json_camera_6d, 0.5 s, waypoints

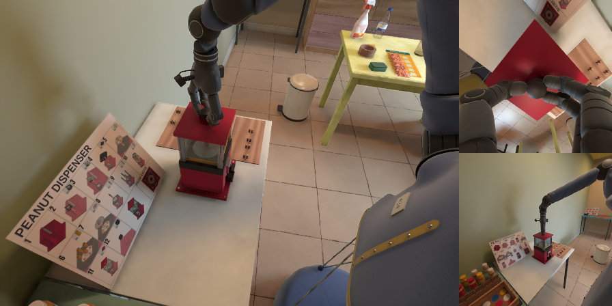R -68 -111 765, -5 67 74, -47 -67 57, 26, tips 0 -26 159, 15 22 160, -15 23 160. Base. Camera 788, 5 -67 -74
{"arm": {"position": [-0.068, -0.111, 0.765], "rotation": [-0.882, 0.315, -0.352, -0.469, -0.671, 0.575], "gripper": 0.026, "thumb": [0.000, -0.026, 0.159], "index": [0.015, 0.022, 0.160], "middle": [-0.015, 0.023, 0.160]}, "base": [0.000, 0.000, 0.000]}

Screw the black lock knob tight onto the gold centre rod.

{"arm": {"position": [-0.070, -0.111, 0.766], "rotation": [-0.873, -0.389, 0.294, 0.485, -0.633, 0.604], "gripper": 0.008, "thumb": [0.000, -0.020, 0.156], "index": [0.015, 0.016, 0.158], "middle": [-0.015, 0.017, 0.158]}, "base": [0.000, 0.000, -0.001]}
